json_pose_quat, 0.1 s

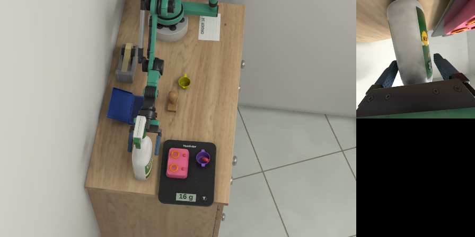R 553 -3 84, 94 0 -35, 0 100 0, 72. Camera 1365 193 1698, -50 -6 -86, -12 99 1
{"arm": {"position": [0.553, -0.003, 0.084], "rotation": [0.571, 0.001, 0.821, 0.000], "gripper": 0.072}}

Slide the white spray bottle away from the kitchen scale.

{"arm": {"gripper": 0.068}}
